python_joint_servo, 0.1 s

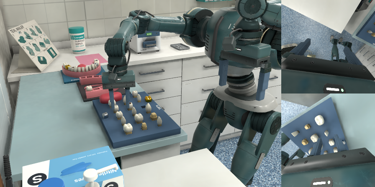R joints 101 7 -107 59 -72 82 -17, 566 -35 108, 0 0 -100, 91 -41 0, 41. L joints 120 68 -95 108 -72 107 -137, 391 329 251, 0 0 -100, 0 -100 0, 110. Torso joints 422. Base. Camera 953 765 530, -47 -79 -40, -85 52 -3
right.servo_j([1.762, 0.120, -1.875, 1.023, -1.259, 1.435, -0.295])
right.gripper.move(0.041)
left.servo_j([2.094, 1.179, -1.665, 1.885, -1.253, 1.876, -2.394])
left.gripper.move(0.110)
torso.move(0.422)
base.move(0.000, 0.000, 0.000)

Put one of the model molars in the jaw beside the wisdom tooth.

right.servo_j([1.734, 0.011, -1.854, 0.913, -1.268, 1.446, -0.430])
